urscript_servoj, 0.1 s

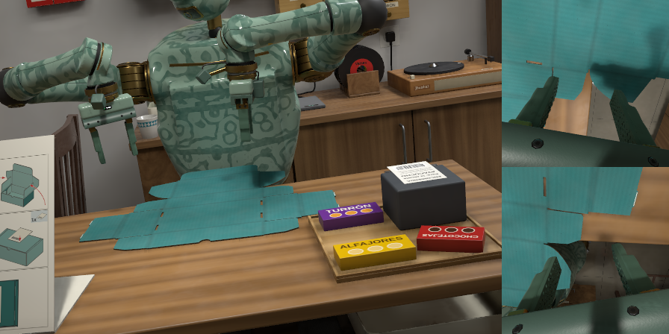R joints 120 55 -88 115 -115 120 3, 467 -235 973, -1 6 -100, 31 -95 -6, 60. L joints 130 24 -96 110 -98 101 -43, 442 48 977, -1 -5 -100, -100 10 0, 60. Torso joints 197. Base. Camera 1850 63 1300, -96 -1 -28, 3 99 -13
servoj([2.0962, 0.9634, -1.5298, 2.0083, -1.9991, 2.0905, 0.0516]) # right
rq_move(117) # right
servoj([2.2630, 0.4152, -1.6838, 1.9125, -1.7110, 1.7574, -0.7531]) # left
rq_move(115) # left
set_torso([0.197])
set_base([0.000, 0.000, 0.0000])

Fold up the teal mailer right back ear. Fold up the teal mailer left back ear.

servoj([2.0362, 0.9534, -1.4971, 2.0318, -2.0132, 2.0562, 0.2673]) # right
servoj([2.2377, 0.4707, -1.6913, 1.9236, -1.7435, 1.7675, -0.3713]) # left
set_base([0.000, 0.000, 0.0002])
